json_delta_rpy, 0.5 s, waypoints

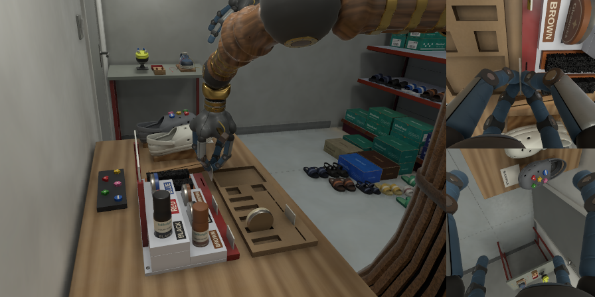R 592 -475 414, 37 -17 -91, 67 -63 39, 195, tips 0 -110 179, 109 0 179, 0 109 179, -109 0 179. L 658 -99 92, 6 -7 -100, 50 86 -3, 2, tips 0 11 178, 11 -1 178, 1 -11 178, -11 1 178. Camera 646 774 531, -3 -91 -40, -100 2 3

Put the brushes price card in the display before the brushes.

{"right": {"position": {"x": -0.3, "y": 0.6, "z": 0.4}, "thumb": {"thumb_x": 0.0, "thumb_y": 0.1, "thumb_z": 0.0}, "index": {"index_x": -0.1, "index_y": 0.0, "index_z": 0.0}, "middle": {"middle_x": 0.0, "middle_y": -0.1, "middle_z": 0.0}}, "left": {"position": {"x": 23.4, "y": -22.9, "z": -23.7}, "rotation": {"roll": 0.7, "pitch": 2.7, "yaw": 0.0}, "grip": 0.00, "thumb": {"thumb_x": 0.0, "thumb_y": -17.9, "thumb_z": -11.9}, "index": {"index_x": -26.0, "index_y": 4.0, "index_z": -18.0}, "middle": {"middle_x": -2.0, "middle_y": 27.0, "middle_z": -18.0}, "ring": {"ring_x": 26.0, "ring_y": -3.0, "ring_z": -18.0}}}
